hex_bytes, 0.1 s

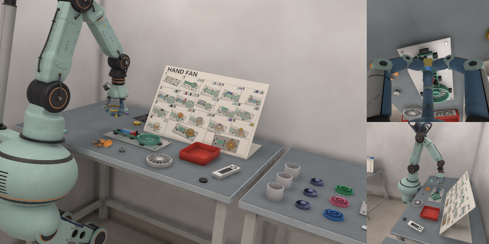R -251 565 1769, 1 100 -1, 95 -1 30, 15, tips 0 -16 132, 14 9 133, -11 7 131. Base. Camera 646, 3 30 95, 100 -9 0

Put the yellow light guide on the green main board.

7168A48287F380278BEBD800800800800800800800800800800800800
